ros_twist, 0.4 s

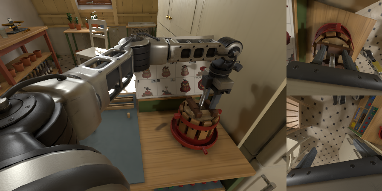R 369 -283 429, 0 0 -100, 0 100 0, 110. L 565 239 193, 1 -1 -100, -51 -86 0, 48. Base. Head 52 37. Camera 94 68 539, 50 63 -60, 78 -62 0

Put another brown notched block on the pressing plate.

right_twist: {linear: {x: 0.000, y: 0.000, z: 0.000}, angular: {x: 0.00, y: 0.00, z: 0.00}}
right_gripper: {position: 0.110}
left_twist: {linear: {x: -0.039, y: 0.031, z: 0.074}, angular: {x: 0.00, y: 0.00, z: 0.00}}
left_gripper: {position: 0.048}
cmd_vel: {linear: {x: 0.000, y: 0.000}, angular: {z: 0.000}}
head: {pan: 0.00, tilt: 0.00}
